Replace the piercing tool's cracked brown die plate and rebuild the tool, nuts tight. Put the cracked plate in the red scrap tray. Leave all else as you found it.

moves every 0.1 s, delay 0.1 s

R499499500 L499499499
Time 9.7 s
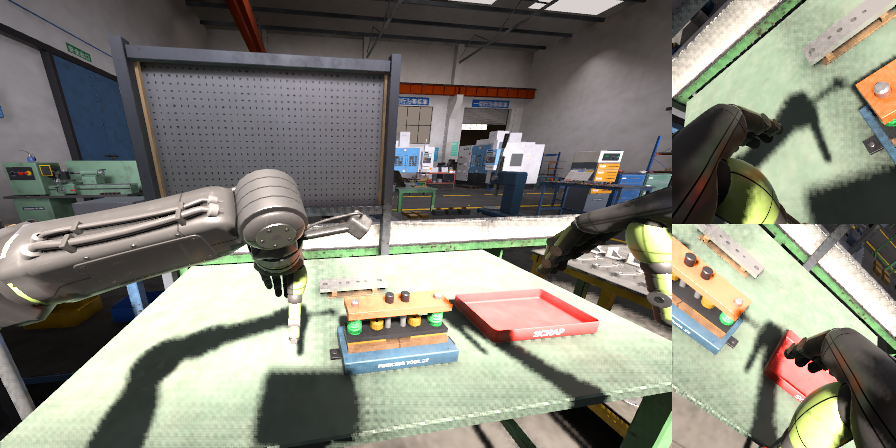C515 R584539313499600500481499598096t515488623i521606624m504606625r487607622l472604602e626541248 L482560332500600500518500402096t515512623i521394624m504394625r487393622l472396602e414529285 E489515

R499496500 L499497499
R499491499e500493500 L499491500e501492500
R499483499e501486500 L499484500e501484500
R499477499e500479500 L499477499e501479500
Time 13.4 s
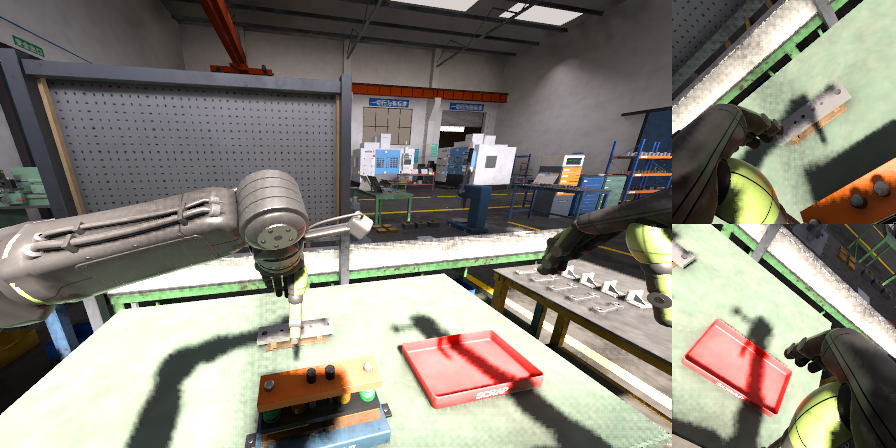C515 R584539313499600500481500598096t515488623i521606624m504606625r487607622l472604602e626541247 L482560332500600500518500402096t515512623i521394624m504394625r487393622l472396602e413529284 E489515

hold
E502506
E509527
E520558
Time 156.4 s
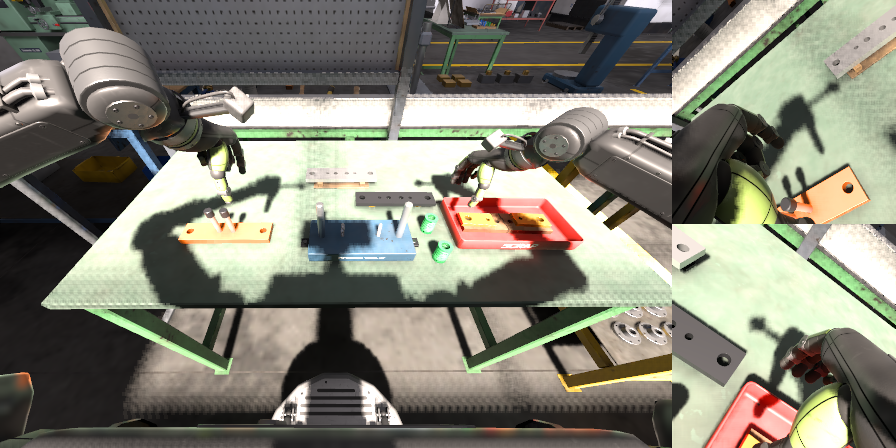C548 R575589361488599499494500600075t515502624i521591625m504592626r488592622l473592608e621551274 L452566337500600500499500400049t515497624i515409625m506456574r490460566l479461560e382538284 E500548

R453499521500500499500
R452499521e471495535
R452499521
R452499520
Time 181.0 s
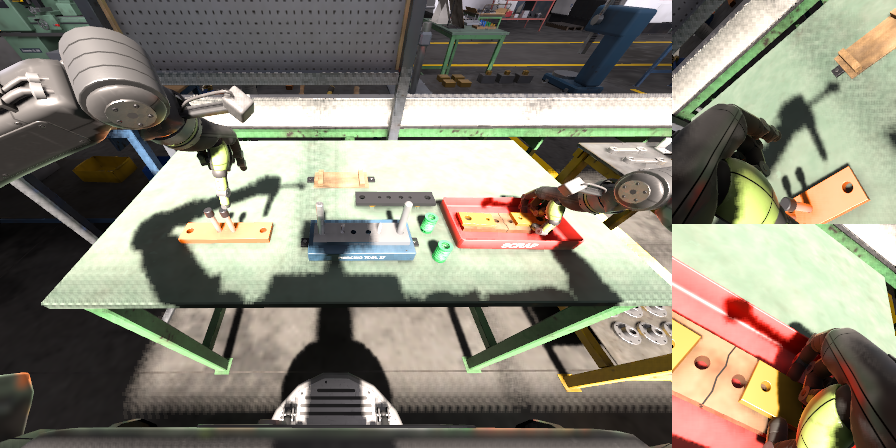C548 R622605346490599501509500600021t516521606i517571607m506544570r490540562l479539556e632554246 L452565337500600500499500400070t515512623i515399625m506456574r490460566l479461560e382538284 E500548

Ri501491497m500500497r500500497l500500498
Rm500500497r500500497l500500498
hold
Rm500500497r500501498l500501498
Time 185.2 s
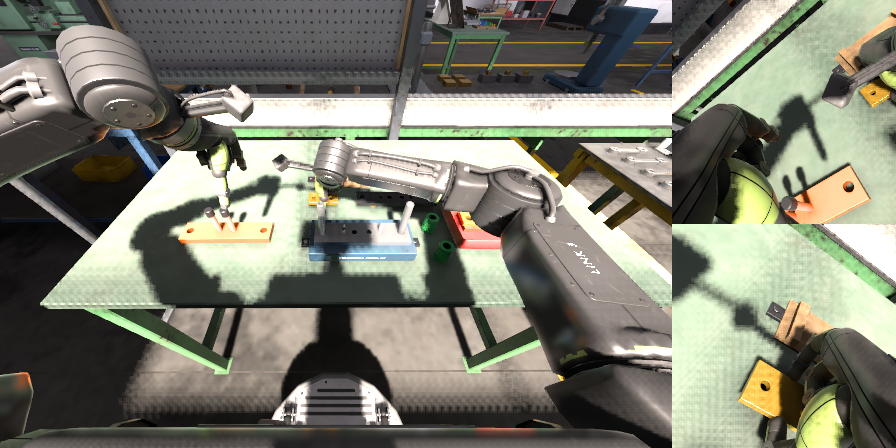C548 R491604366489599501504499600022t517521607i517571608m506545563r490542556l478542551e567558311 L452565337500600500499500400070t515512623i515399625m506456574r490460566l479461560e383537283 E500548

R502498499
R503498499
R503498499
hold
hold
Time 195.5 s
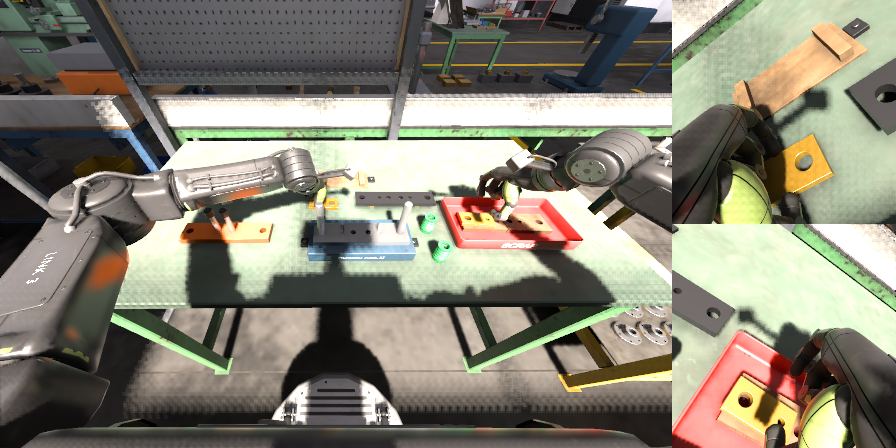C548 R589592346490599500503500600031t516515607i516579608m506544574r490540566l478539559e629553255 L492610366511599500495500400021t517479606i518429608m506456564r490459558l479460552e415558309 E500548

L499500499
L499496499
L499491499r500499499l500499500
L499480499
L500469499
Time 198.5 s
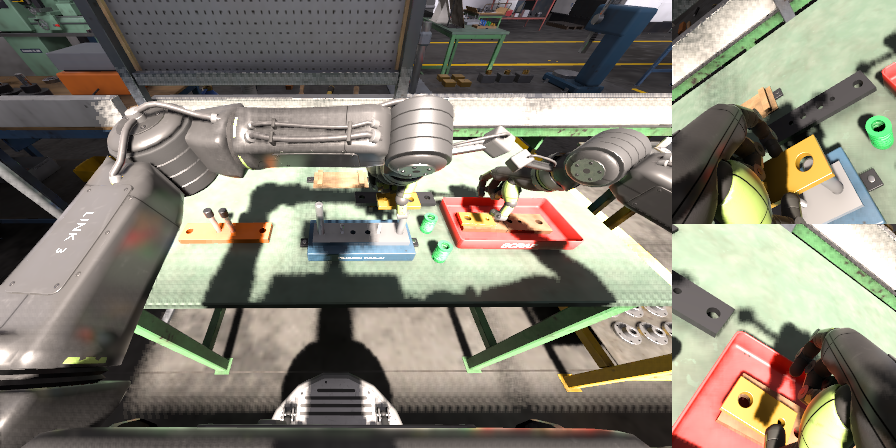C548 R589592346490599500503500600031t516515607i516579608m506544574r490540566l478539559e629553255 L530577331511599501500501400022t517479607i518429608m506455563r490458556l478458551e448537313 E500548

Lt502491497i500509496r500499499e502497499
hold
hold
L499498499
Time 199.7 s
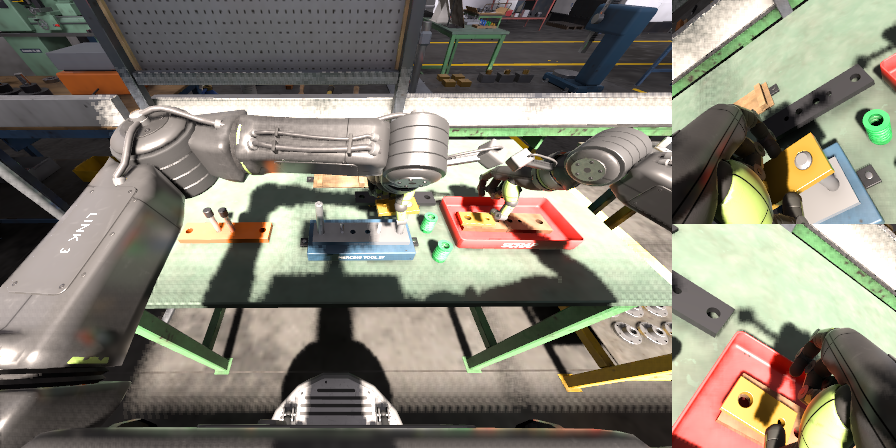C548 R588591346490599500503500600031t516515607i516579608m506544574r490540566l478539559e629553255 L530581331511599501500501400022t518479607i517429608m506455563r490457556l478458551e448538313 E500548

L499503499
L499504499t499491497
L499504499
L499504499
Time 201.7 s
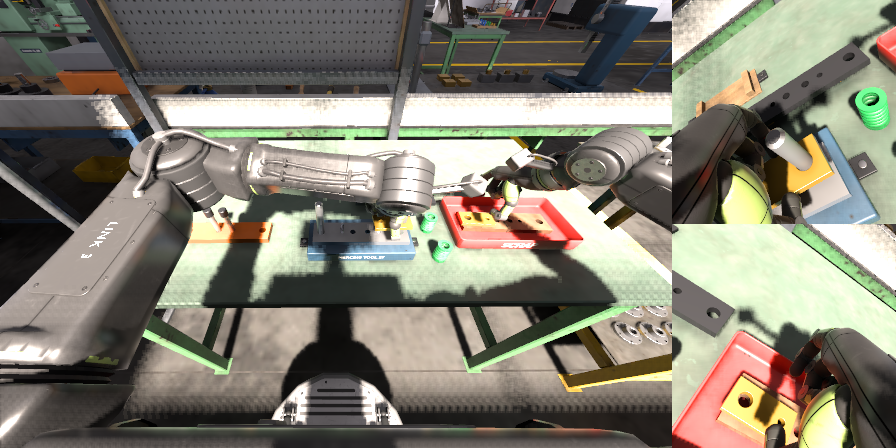C548 R588591346490599500503500600031t516515607i516579608m506544574r490540566l478539559e629553255 L530592332511599501500501400022t517479607i517429608m506455563r490457556l478458551e448545314 E500548

L499504498
L499503498
L499504499
L499504499
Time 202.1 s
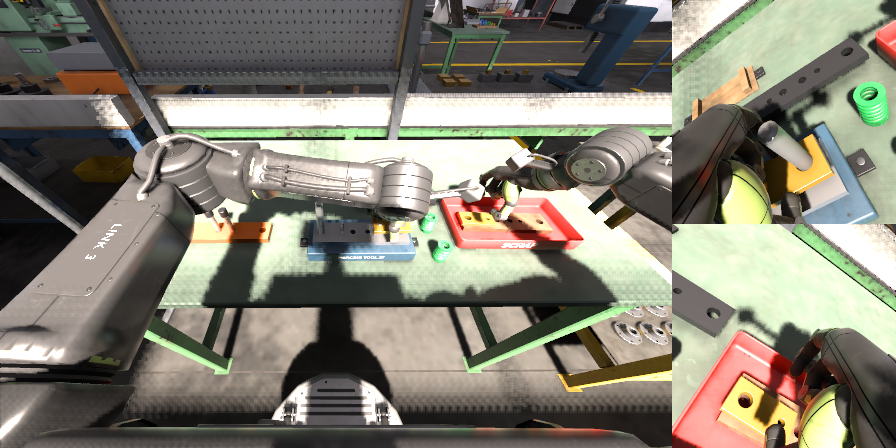C548 R588591346490599500503500600031t516515607i516579608m506544574r490540566l478539559e629553255 L530595331511599501500501400022t517479607i517429608m506455563r490457556l478458551e448546314 E500548

L499504499
L499503499e501499500
L499503499
L499503499
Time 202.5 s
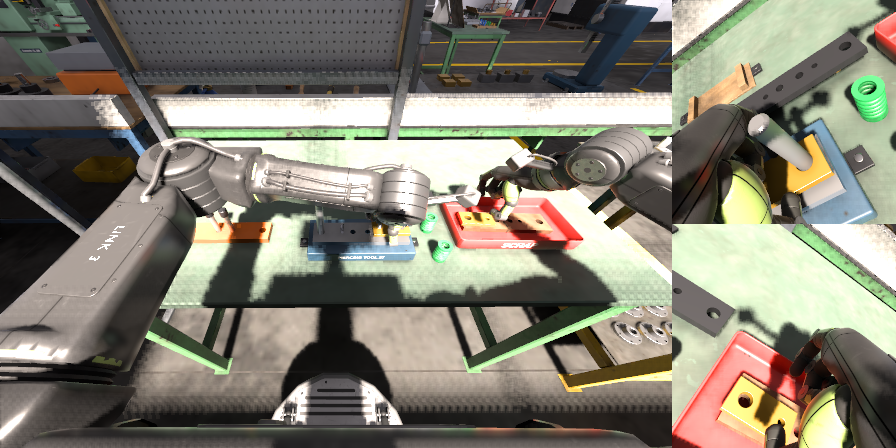C548 R588591346490599500503500600031t516515607i516579608m506544574r490540566l478539559e629553255 L530597331511599501500501400022t517479607i517429608m506455563r490457556l478458551e448547314 E500548

L499504499
L499502499
hold
hold
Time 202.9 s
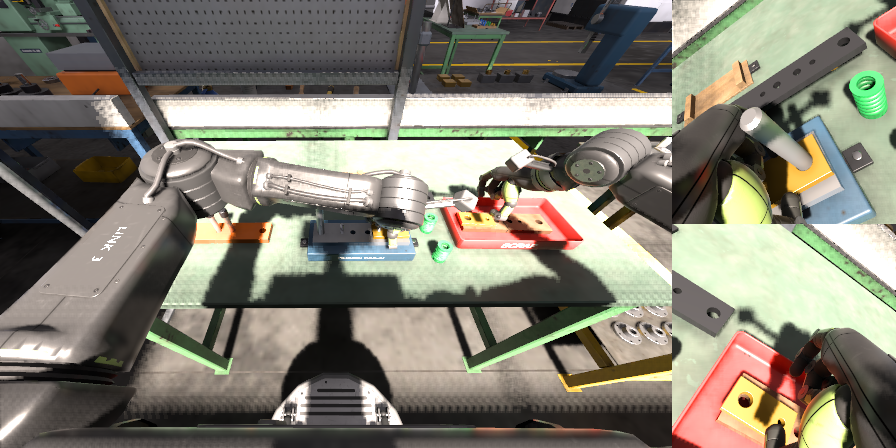C548 R589592346490599500503500600031t516515607i516579608m506544574r490540566l478539559e629553255 L530599331511599501500501400022t517479607i517429608m506455563r490457556l478458551e448548314 E500548

R498510499500504500500 L499500499t500496499i501505499
R498521498500507500500 Lt500500501i500501500
R498524498500506500500 Lt500502500i500498500
R499521498 Lt498504500i499496500
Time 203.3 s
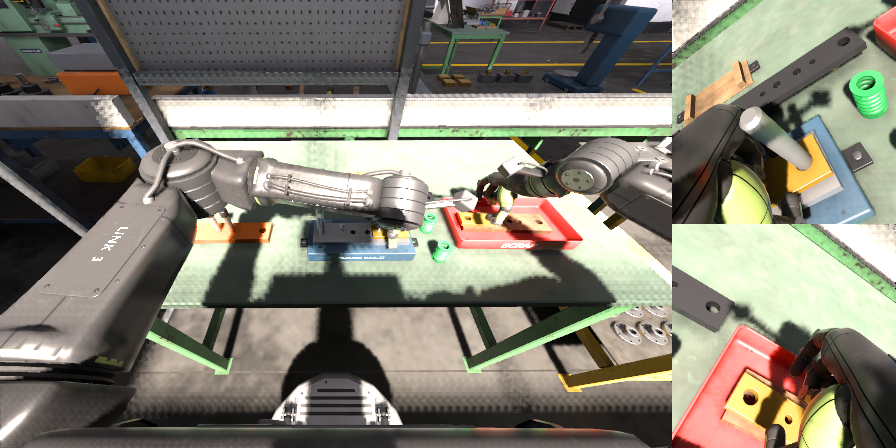C548 R588598346489599500509501600031t516515607i516579608m506544574r490540566l478539559e629554255 L530599332511599501500501400023t517479607i517428608m506455563r490457556l478458551e448548314 E500548

R499513499 L499499499t499507501i499493500m500500502r500501502l500501501
L499498499m500500505r500502506l500500503
Li500497500m500501507r500501504l501502504
Lt500502501m500500505r500503504l501502506
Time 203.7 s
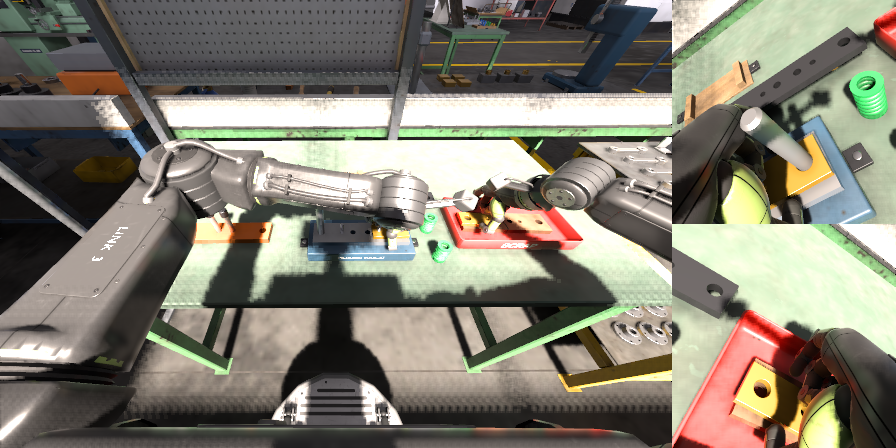C548 R588603346490599500511501599031t516515607i516579608m506544574r490540566l478539559e629555255 L530599332511599501500501400032t516486608i516421608m506455566r490459559l478459553e448548314 E500548

Lt500499500m500501508r500501506
Lt500498499m500501506r500501507l500501504
L499501499500500500500m500500506r500499506
R499501500501500500500 Lm500499504r500500505
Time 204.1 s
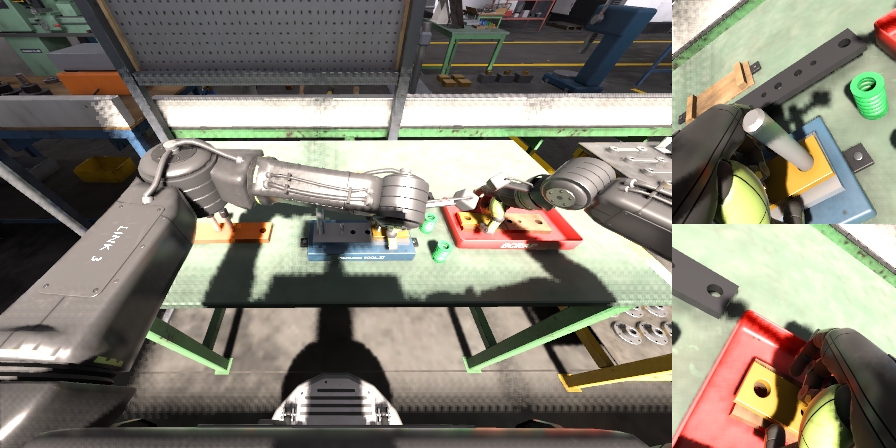C548 R588603346490599501511501599031t516515607i516579608m506544574r490540566l478539559e629555255 L530598332511599501500501400031t516485608i516421608m506457574r490461564l478461559e448547314 E500548

R500502501 Lr500499505
R500503500 Lr500499505
R500503500
R499504500
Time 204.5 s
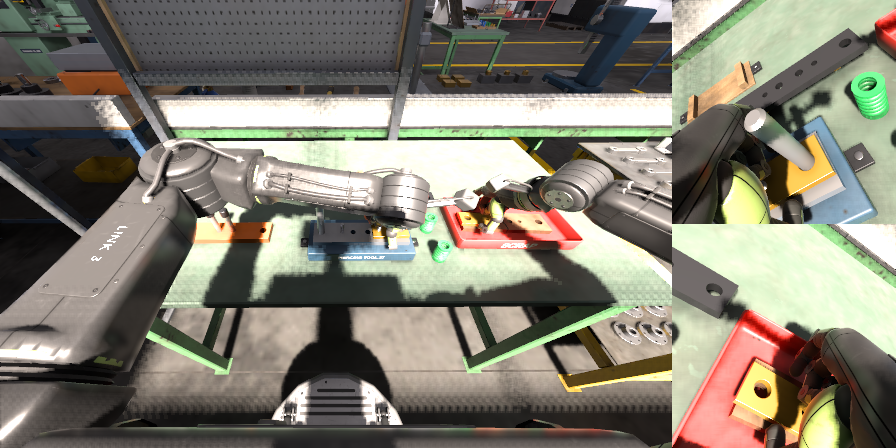C548 R589604347489599501511500599031t516515607i516579608m506544574r490540566l478539559e629556255 L530598332510599501500501400031t516484607i516421608m506456577r490460566l478461559e448547314 E500548

R499504500 Lm500500499r499499504
R499503499 Lm500501499
R499499499 L499499500500500500500m500501498
Lm500501498r500499504
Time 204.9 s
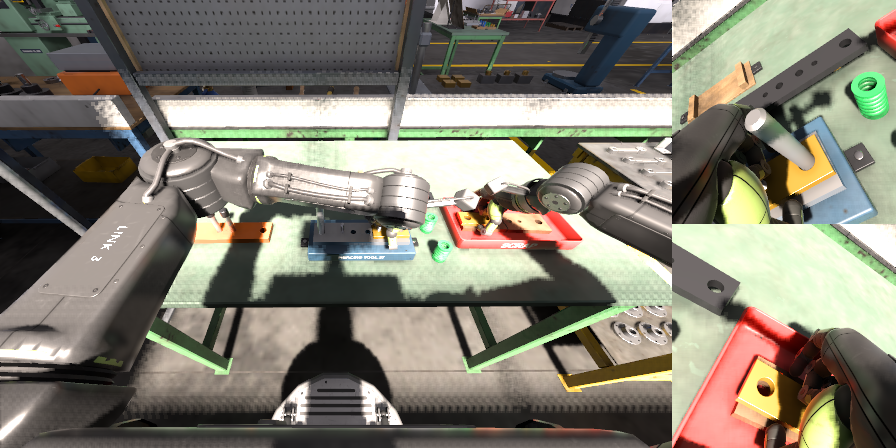C548 R589605347489599501511500599030t516516607i516579608m506544574r490540566l478539559e629556255 L530598332510599501500501400031t516484607i516421608m506456577r489460566l478461560e448547315 E500548

Lm500501497
hold
Lm500500498r500500501
Rt499500501
Rt501505500i501495500 Lr501500501
Rt501505499 Lr501500500
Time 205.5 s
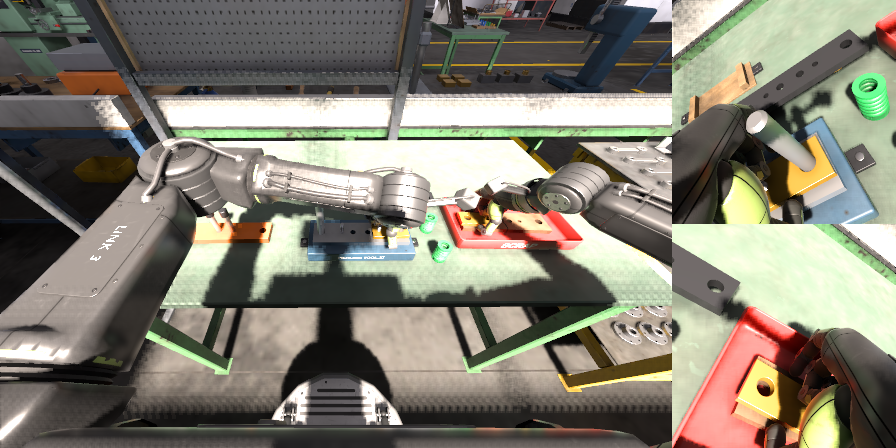C548 R588605346489599501511500599031t516515607i516579608m506544574r490540566l478539559e629556255 L530598332510599501500501400031t516484607i516421608m506457574r490460568l478461560e448547314 E500548

Rt501504499
Rt500504500i500495500
Rt499498500i500495500 Lr500500499
Ri501495500
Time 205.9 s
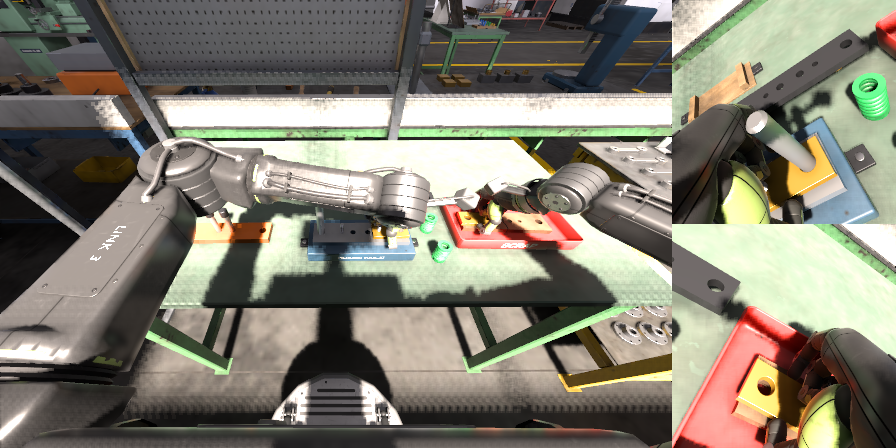C548 R588605346489599501511500599023t516520607i516573608m506544574r490540566l478539559e629556255 L530598332510599501500501400031t516484607i516421608m506457574r491460567l478461560e448547314 E500548

Rt500501499i500498499
R499499499t501507498i501496498m500500497r500500498l501500498 Lr499500500
R499500499t501510498i501494497r500500497 Lm500500501
Rm500500497l501500497
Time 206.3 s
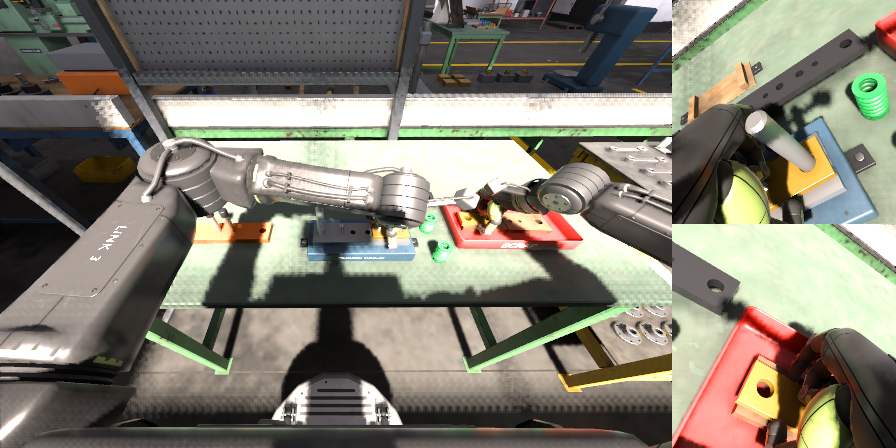C548 R588605346489599501511500599022t516520606i517571607m506544572r490540565l479539558e629556255 L530598332510599501500501400031t516484607i516421608m506457573r490459566l478461560e448547314 E500548

R499500499t501510498i501491497m500500497r500500497 Lr500501500
Rm500500497r500500497l500500498 L499500499
Rm500500497l500500498
Rt500509498m500500497r500500497l500500498
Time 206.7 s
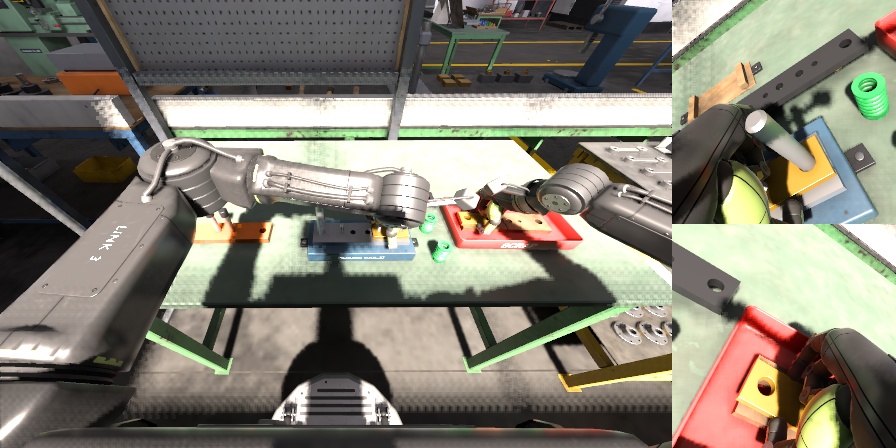C548 R588605346489599501511500599021t517521606i517571607m506544569r490540561l479539555e629556255 L530598332510599501500501400031t516484607i516421608m506457574r490460566l478461560e448547314 E500548

hold
Rm500500497r500501497l500501498
hold
hold
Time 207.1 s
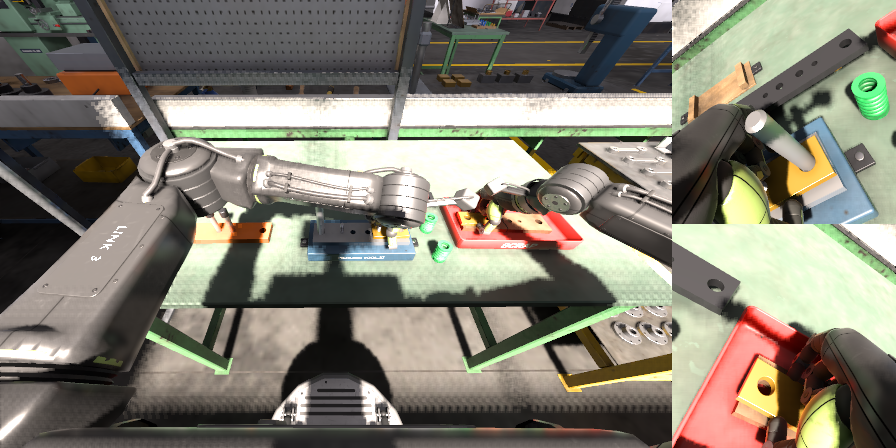C548 R588605346489599501511500599021t517521606i517571607m506544565r490541558l479540553e629556255 L530598332510599501500501400031t516484607i516421608m506457574r490460566l478461559e448547314 E500548

Rm500501498r499501499l500501498 L499488499
L499475499500500500500r500499500
L499461499
R499500499r500501499 L500451499500500501500
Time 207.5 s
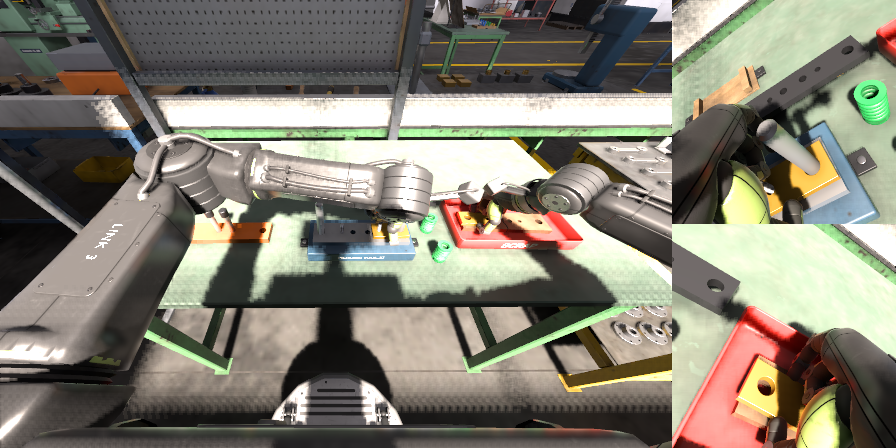C548 R588605346489599501511500599022t517521606i517571607m506545563r490542557l478541551e629556255 L530591331510600501500501400031t516484607i516421608m506457574r490460566l478461560e448542314 E500548

R499495499 L498446499e505468494
R499488499 L494449500500500502500
R499474499 L476466501
R496463499 L456485502500500501500
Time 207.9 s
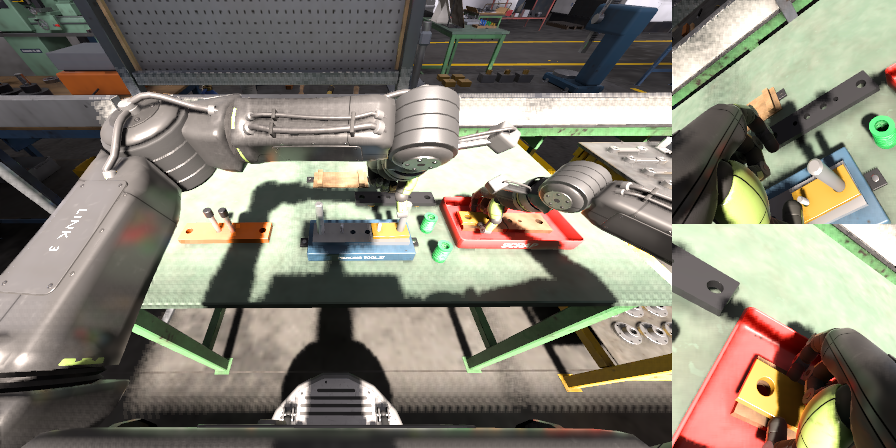C548 R588602346489599501511500599022t517521607i517571608m506545563r490542556l478541551e629555255 L528570332507600501500501400031t516484607i516421608m506457574r490459566l478461560e445531312 E500548

R485455498500499500500 L446495503500500501500
R473454496500498500500 L445498503
R463461494 L446500502499500501500e452504491
R454471492500499500500 L447500502499500502500e452503487
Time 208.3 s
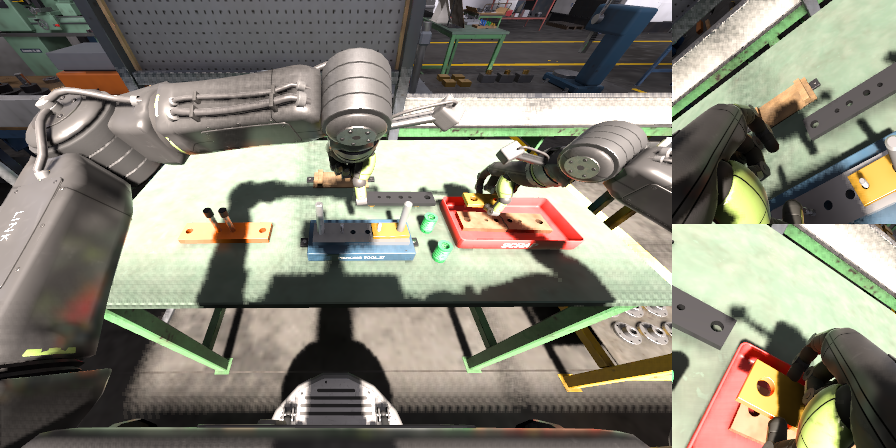C548 R581584345489599501509500600022t516521607i517571608m506545563r490542556l478541551e628552260 L506568334507600501500501400031t516484607i516421608m506457574r490459566l478461560e423533309 E500548

R450476491500498500500 L447499503500500502500e454504484
R449477491 L447499503500500502500e454507481
R447479491500499500500 L447500502e455508477
R446485491500499500500e476487536 L447502502500500501500
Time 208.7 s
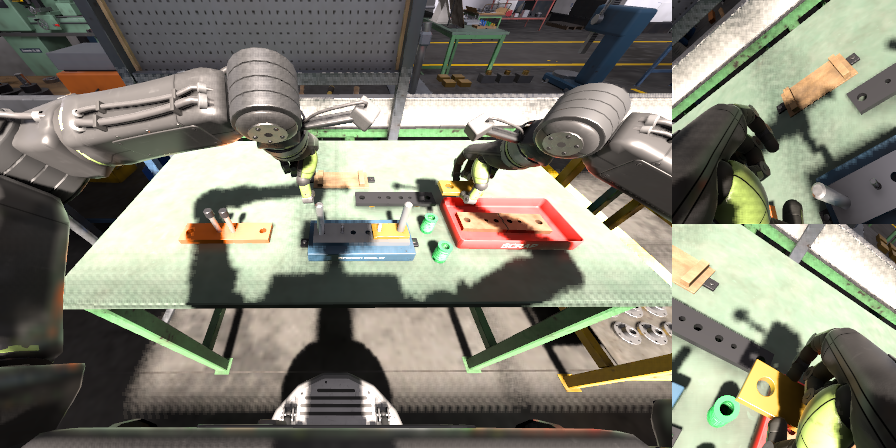C548 R560574342490599501507500600022t516521607i517571608m506545563r490542556l478541551e621549275 L483568335504600501500501400031t516484607i516421608m506457574r490459566l478461560e402536301 E500548

R445490490500498500500 L447504503500500502500
R445495490 L447507503
R444498490500498500500 L447509502499500502500
R445498490 L448509502
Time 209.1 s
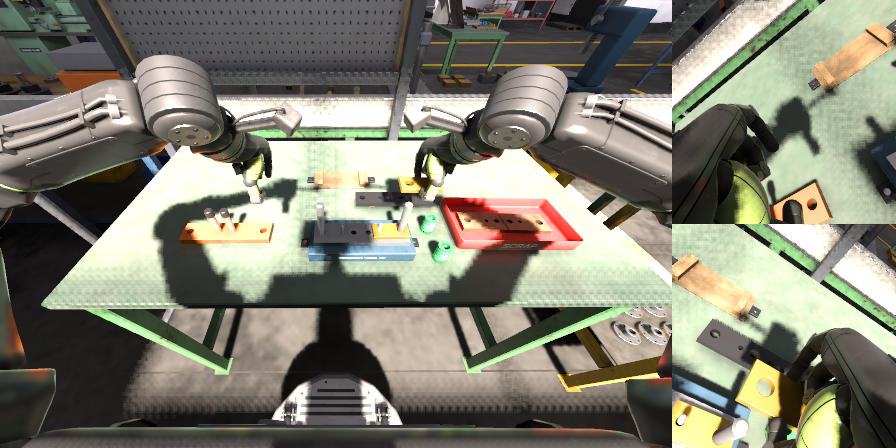C548 R536572338490599501505500600022t516521607i517571608m506545563r490542556l478541551e608544291 L460571337502600501500501400031t516484607i516421608m506457574r490459566l478461560e385542288 E500548

R445498490500499501500e459490531 L449508502500500501500
R445499490500499501500e456489528 L451508502
R446498489500498500500e454490525 L461507502500500501500
R450499490 L473504501
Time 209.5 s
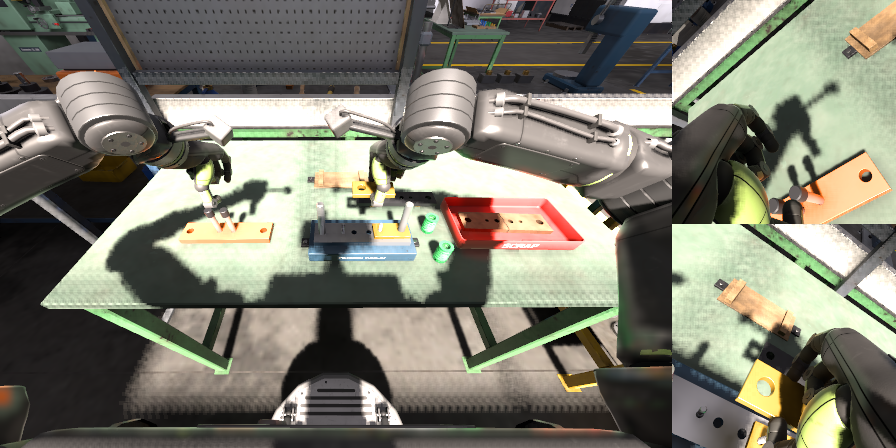C548 R512571334490599501503500600022t516521607i517571608m506545563r490542556l478541551e589540304 L438575339501600500500500400031t516484607i516421608m506457574r490459566l478461560e374547273 E500548

R463504493500499501500 L487501500500500501500
R478509495
R492507497 L503499499
hold
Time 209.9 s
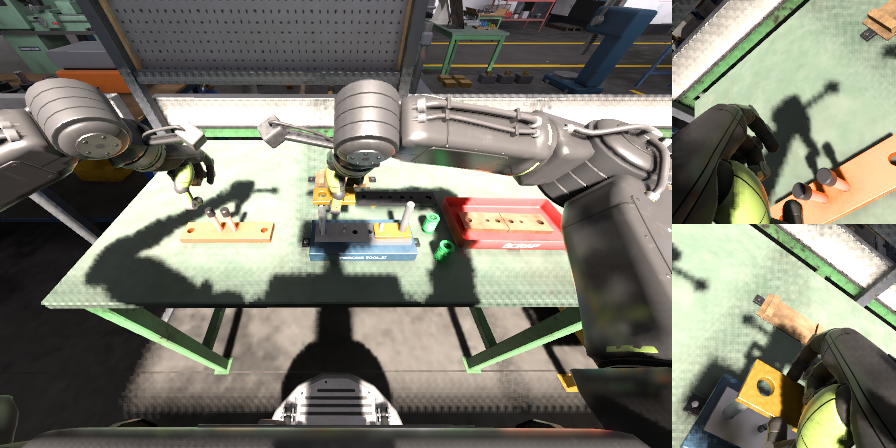C548 R498574332490599500502500600022t516521607i517571608m506545563r490542556l478541551e579540308 L433576340500600500499500400031t516484607i516421608m506457574r490459566l478461560e374547270 E500548

R501498499
hold
hold
hold
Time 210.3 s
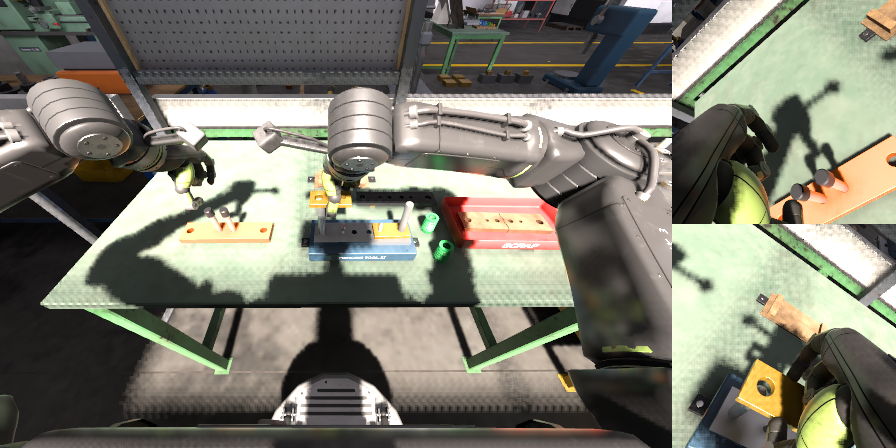C548 R497574332489599500502500600022t516521607i517571608m506545563r490542556l478541551e578540308 L433576339500600500499500400031t516484607i516421608m506457574r490459566l478461560e373547270 E500548

R503498499
R504499499 L503498500
hold
hold
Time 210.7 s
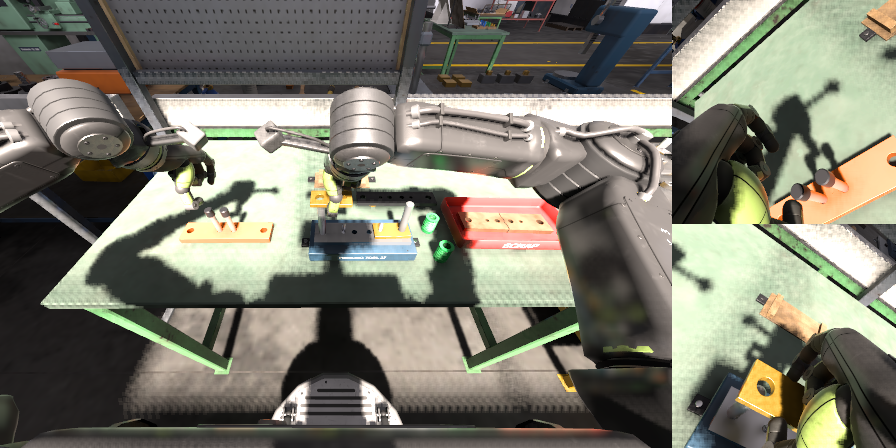C548 R498575332489599500502500600022t516521607i517571608m506545563r490542556l478541551e579540308 L434576340500600500499500400031t516484607i516421608m506457574r490459566l478461560e374547271 E500548

hold
hold
R501500499
R501502499499500500500
R501503499
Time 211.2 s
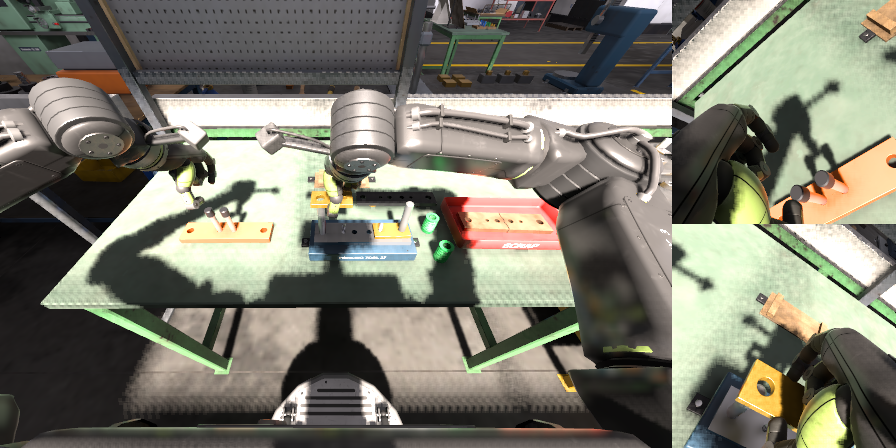C548 R498575332489599500502500600022t516521607i517571608m506545563r490542556l478541551e579541308 L434576340500600500500500400031t516484607i516421608m506457574r490459566l478461560e374547271 E500548

R501502499
R501502499
R501502498
hold
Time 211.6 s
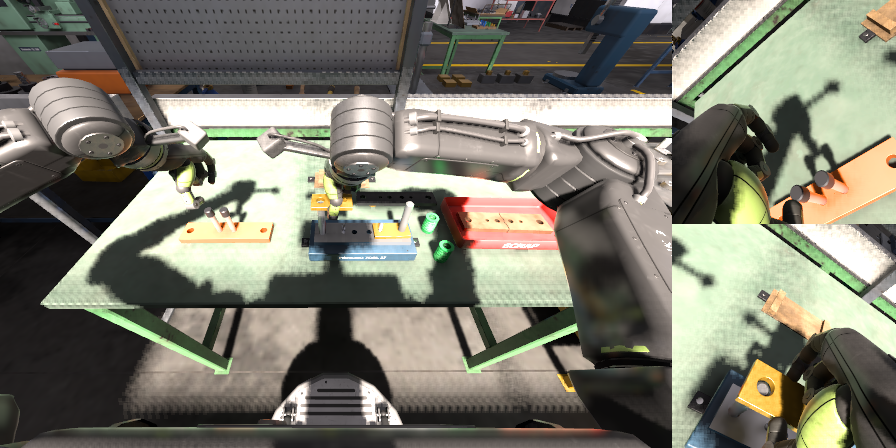C548 R498577332489599499502501600022t516521607i517571608m506545563r490542556l478541551e579542308 L434576340500600500499500400031t516484607i516421608m506457574r490459566l478461560e374547271 E500548

R501499499
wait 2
R501499499
R501501499
R501503499
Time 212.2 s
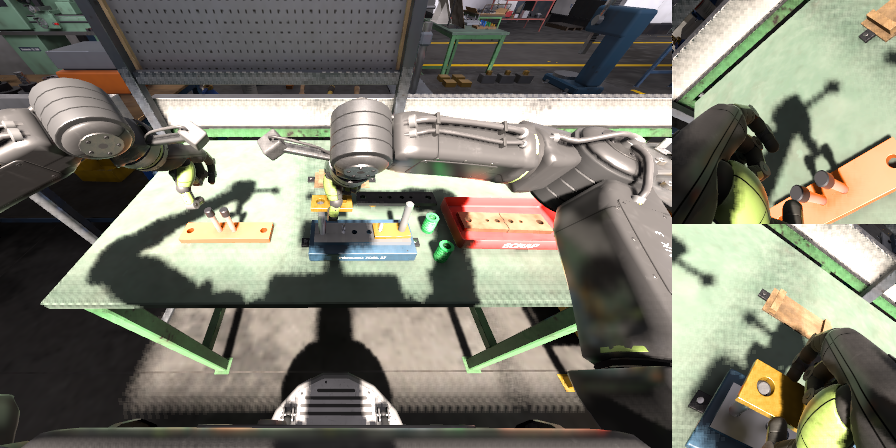C548 R498577332489599499502501600022t516521607i517571608m506545563r490542556l478541551e579542308 L434576340500600500499500400031t516484607i516421608m506457574r490459566l478461560e374547271 E500548

R501504499
R501504499
R501504499
R501504499
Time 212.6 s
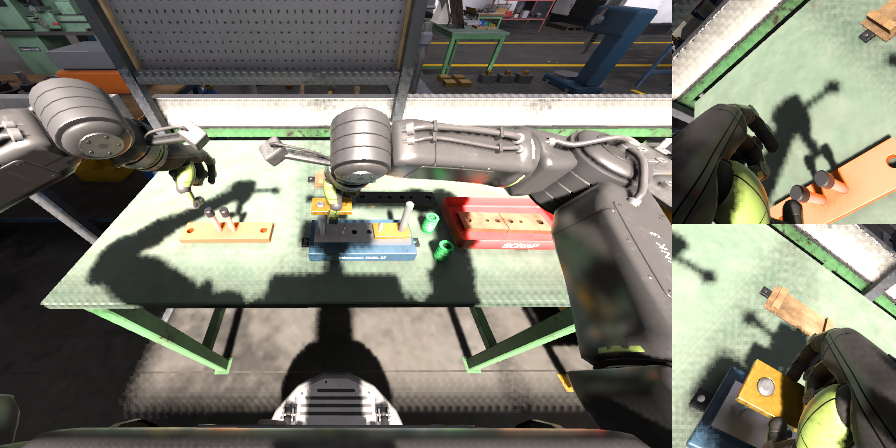C548 R498580332489599499502501600022t516521607i517571608m506545563r490542556l478541551e579544308 L434576340500600500499500400031t516484607i516421608m506457574r490459566l478461560e374547271 E500548

R501504499
R501503499
R501503499
R501504499
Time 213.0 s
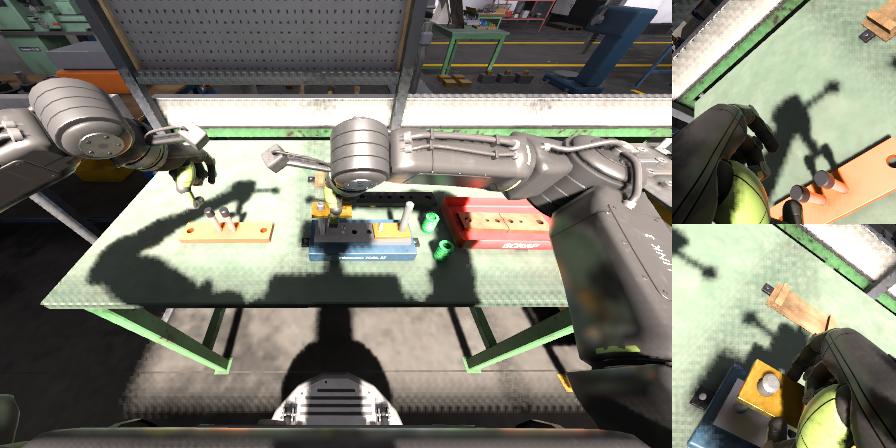C548 R498582332489599499502501600022t516521607i517571608m506545563r490542556l478541551e579545308 L434576340500600500499500400031t516484607i516421608m506457574r490459566l478461560e374547271 E500548

R501504499
R501504498
R501504498
R501504499
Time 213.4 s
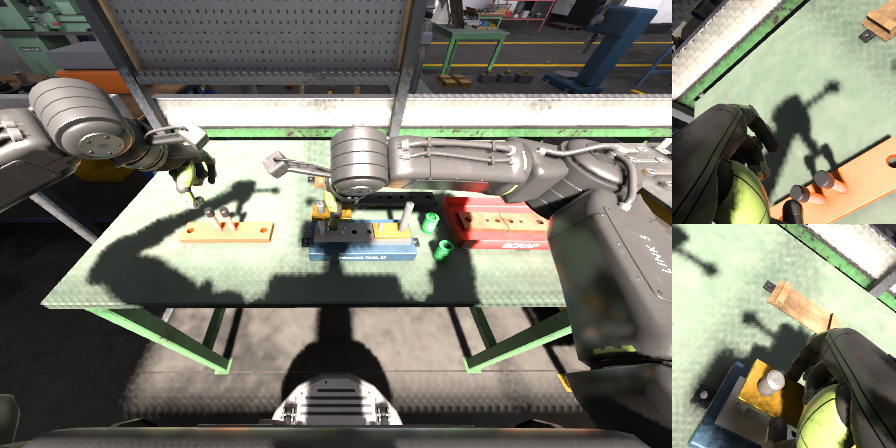C548 R498585332489599499502501600022t516521607i517571608m506545563r490542556l478541551e579547308 L434576340500600500499500400031t516484607i516421608m506457574r490459566l478461560e374547271 E500548

R501503499
R501503499
R501504499
R501504499
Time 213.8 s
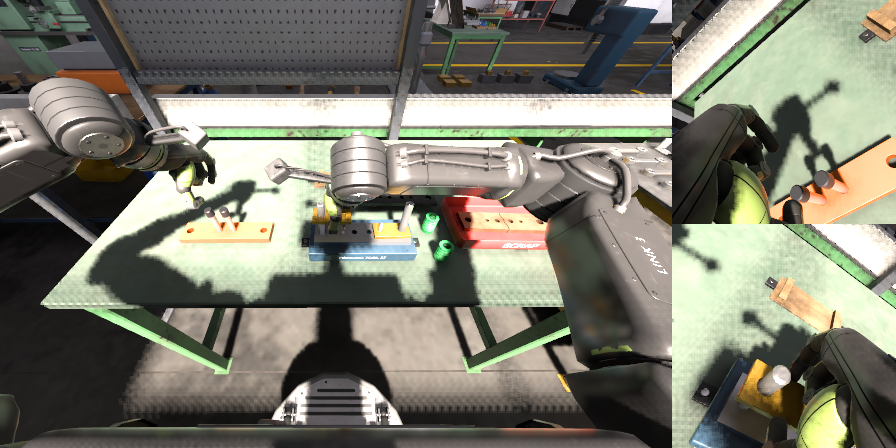C548 R498587332489599499502501600022t516521607i517571608m506545563r490542556l478541551e579548308 L434576340500600500499500400031t516484607i516421608m506457574r490459566l478461560e374547271 E500548

R501504499
R501504499e499500500
R501504499e499500500
R501503499
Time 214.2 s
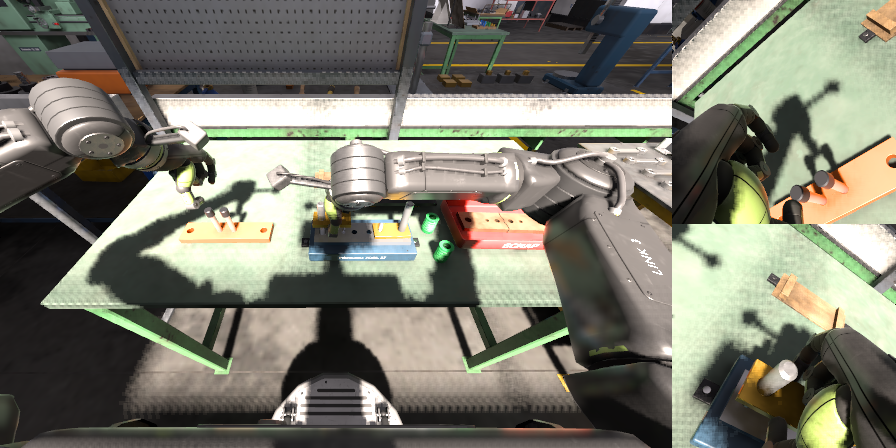C548 R498590332489599499502501600022t516521607i517571608m506545563r490542556l478541551e579549308 L434576340500600500499500400031t516484607i516421608m506457574r490459566l478461560e374547271 E500548

R501504499t501509497i501491497l500501500
R501503499
R501503499
R501504499
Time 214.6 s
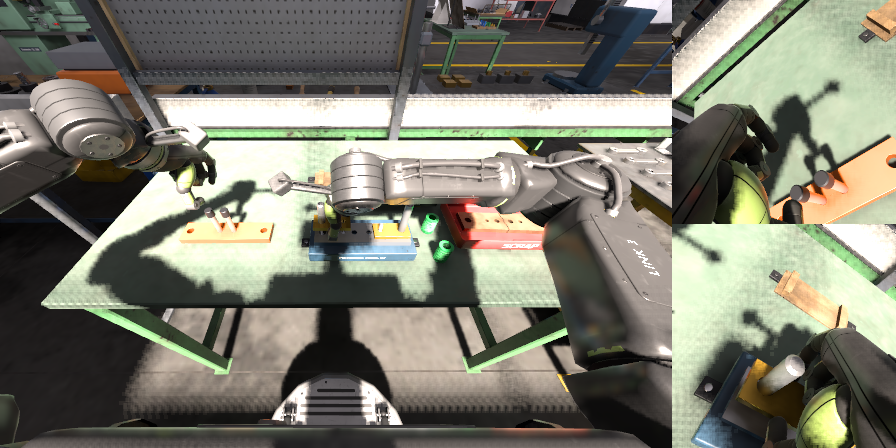C548 R498592332489599499502501600022t517521607i517571608m506545563r490543556l478542551e580550308 L434576340500600500499500400031t516484607i516421608m506457574r490459566l478461560e374547271 E500548

R501504499
R501504499
R501504499
R501504499
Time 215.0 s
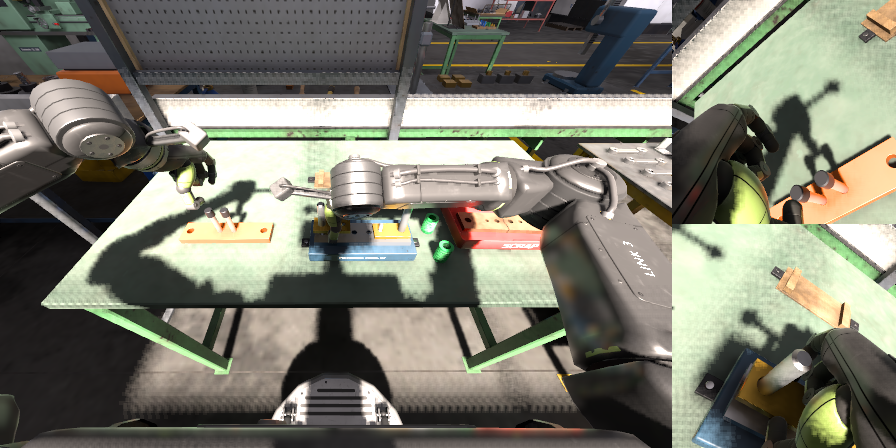C548 R498595332489599499502501600022t517521607i517571608m506545563r490543556l478542551e580552308 L434576340500600500499500400031t516484607i516421608m506457574r490459566l478461560e374547271 E500548

R501503499
R501503499
R501504499
R501504499
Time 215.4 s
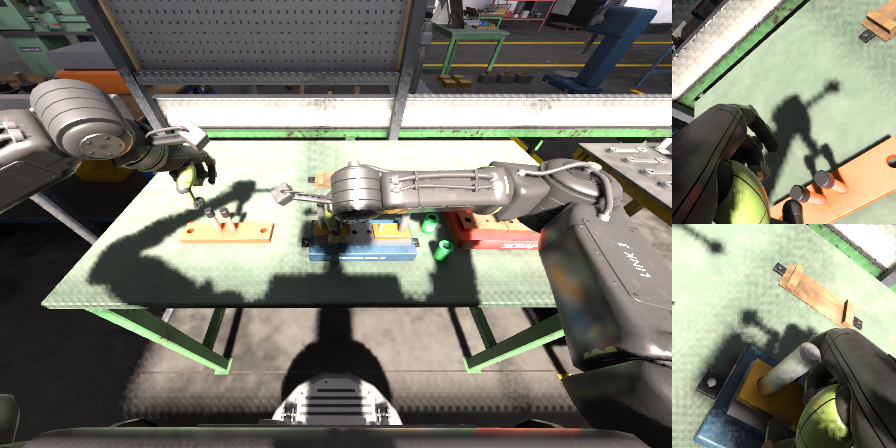C548 R498597332489599499502501600022t517521607i517571608m506545563r490543556l478542551e580553308 L434576340500600500499500400031t516484607i516421608m506457574r490459566l478461560e374547271 E500548

R501504499
R501503499
hold
hold
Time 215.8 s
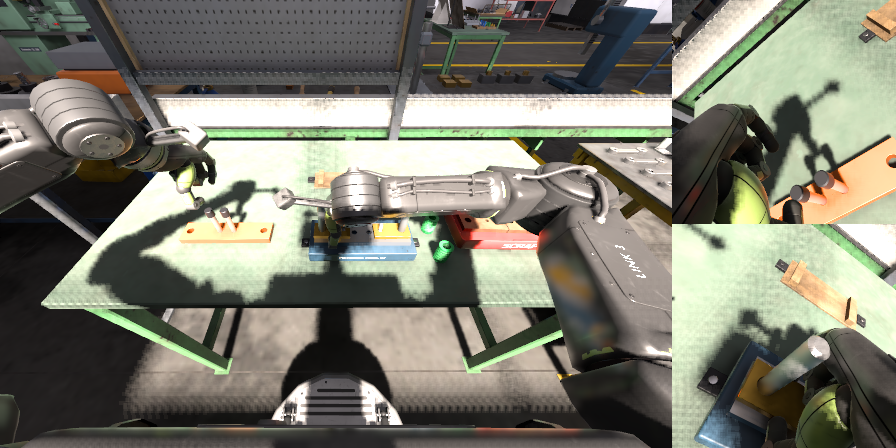C548 R498598332489599499502501600022t517521607i517571608m506545563r490543556l478542551e580554308 L434576340500600500499500400031t516484607i516421608m506457574r490459566l478461560e374547271 E500548

R501501498t501506498i501494498
R501502498500500500500t500501500i500499500
R501501499t500498500i500502500
Rt499496500i500504500
R500500498t498493501i499507500m500500502r500499502l500499501
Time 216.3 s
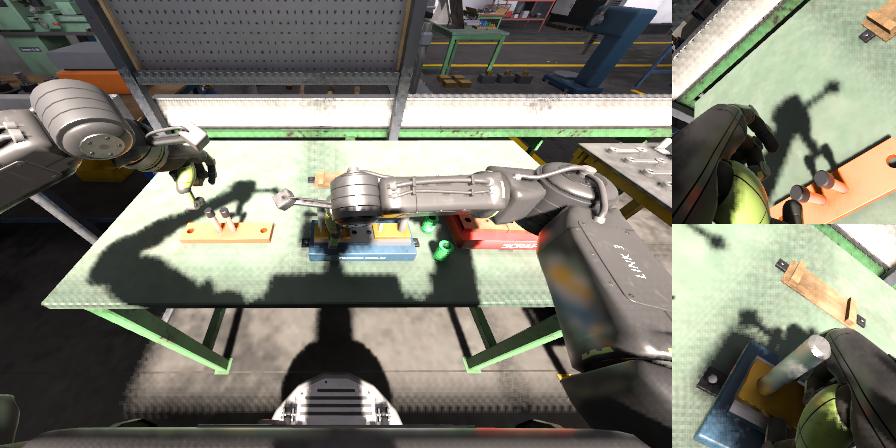C548 R498599332490599499501501600024t517520607i517573608m506545563r490543555l478542551e580554309 L434576340500600500499500400031t516484607i516421608m506457574r490459566l478461560e374547271 E500548

R500498498m500499506l501497503 L501499499
R501490498t500498500m500498507r500499507l501497504
R501480499i500501500m500499507r500497508l501499505e500486500 Le500500500
R501467500m500500505r500499506l500500504
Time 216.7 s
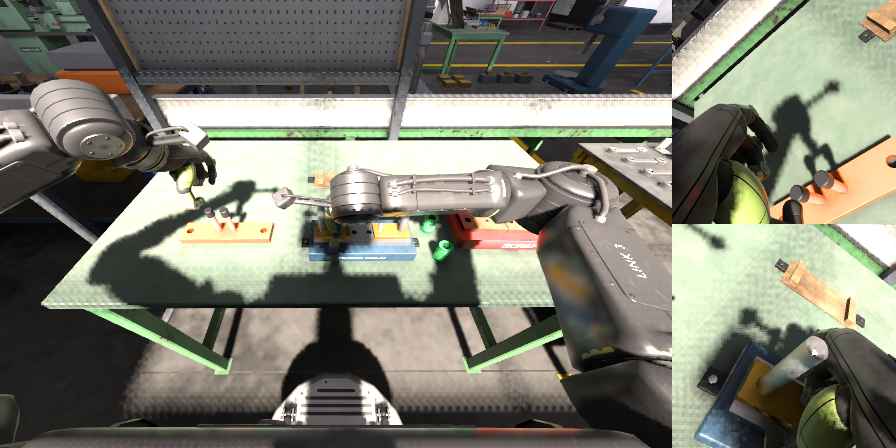C548 R498596332490599499502501600032t516514608i516579608m506543569r490541560l478539554e580551308 L434576340500600500499500400031t516484607i516421608m506457574r490459566l478461560e373547271 E500548

R500456500i500499500m500500504r500499503
R500453499r500500502l500500502
R501454499m500500501
R501463499l501500502
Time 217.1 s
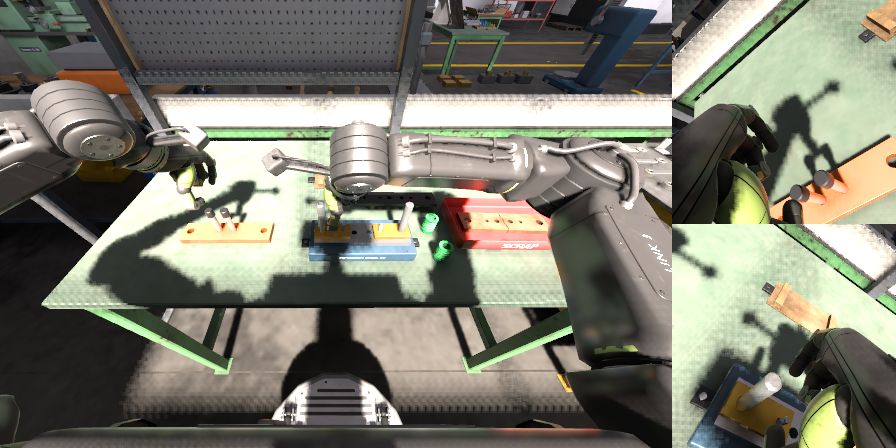C548 R498578332490599499502501600031t516515607i516578608m506543574r490540565l478539558e579541308 L434576340500600500499500400031t516484607i516421608m506457574r490459566l478461560e374547271 E500548

R501474499
R501487500e499489498
Re500495499
hold
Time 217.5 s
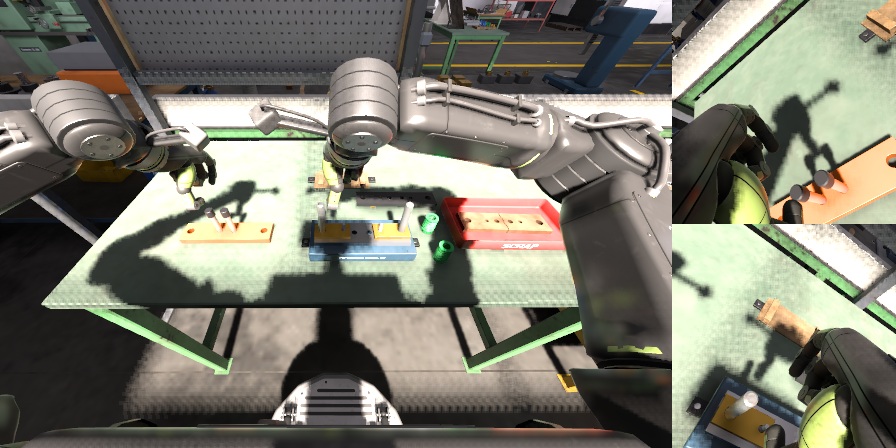C548 R498569332490599499501501600031t516515607i516578608m506543574r490540566l479539559e578537308 L434576340500600500500500400031t516484607i516421608m506457574r490459566l478461560e374547271 E500548

R501499499
hold
Rt500499504i500503505m500500505r500500501
Rt503492512i501512514m499502521r500498512l501498506
Rt500483516i502521516m498522542r498513541l501500526
